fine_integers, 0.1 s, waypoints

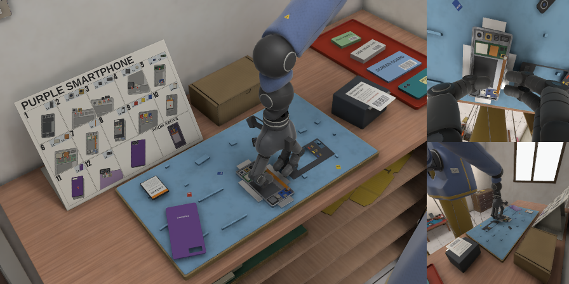R 586 -30 40, -1 1 -100, 1 -100 -1, 24, tips 0 -24 158, 15 23 160, -15 22 160. Camera -46 645 1034, 58 -45 -68, -67 -74 -8
58590,-3042,4048,-31267,-138,78,2422,0,-2429,15849,1517,2262,15994,-1517,2224,15983

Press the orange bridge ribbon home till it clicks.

58798,-3259,4027,-31281,1913,69,2439,0,-2427,15890,1517,2291,16008,-1517,2263,16000
